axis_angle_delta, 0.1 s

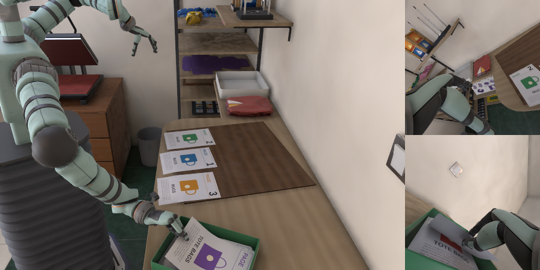R 238 -671 60, 39 -60 -69, 17 -69 70, 0, tips 13 30 106, 14 41 105, 5 37 58. L 466 39 365, 0 0 -100, -100 0 0, 81, tips 13 10 103, 18 -89 104, 3 -90 105. Base. Camera -56 -1208 722, 47 73 -49, 84 -54 0

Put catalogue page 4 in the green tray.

right position: 0.0 0.0 0.2; gripper: 0.3; thumb: 0.0 -0.7 -0.1; index: -0.1 1.3 0.2; middle: 0.0 0.0 0.3
left position: 0.0 0.0 0.0
base: 0.0 0.0 0.0
